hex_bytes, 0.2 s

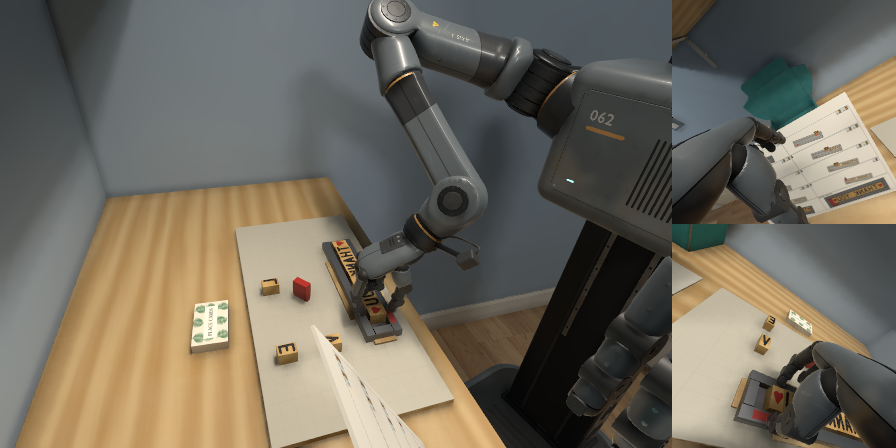R 88 464 484, 0 100 0, -100 0 -4, 22, tips 16 20 124, 26 72 125, 6 45 64, -13 42 57. L 191 169 139, 0 100 0, 86 0 51, 96, tips 17 13 122, 29 -106 123, 6 -107 125, -18 -107 121. Base. Camera 509, 2 53 85, 100 -4 0

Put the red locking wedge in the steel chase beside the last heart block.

8017FD7D9800800800C5A8008008008008008008007F08468017F782C800800800800800800000800800800800800800800800800800800800800800800
